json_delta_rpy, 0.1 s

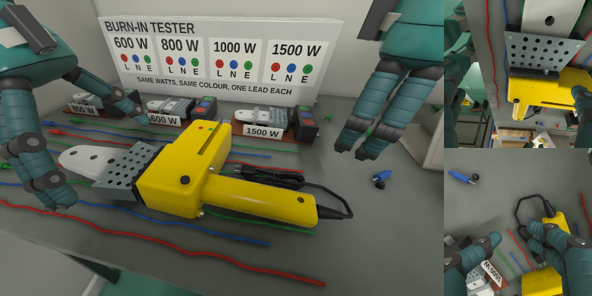R 399 -104 121, 1 1 -100, -91 42 0, 30, tips 0 -29 146, 12 18 147, -12 19 147. L 319 197 111, 0 -42 -91, 100 4 -1, 126, tips 0 75 145, 12 -74 147, -12 -74 147. Base. Head 14 40. Camera 191 20 248, 75 18 -64, 23 -97 0

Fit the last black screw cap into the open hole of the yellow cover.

{"right": {"position": {"x": 2.7, "y": -5.6, "z": -1.8}, "grip": 0.14}}
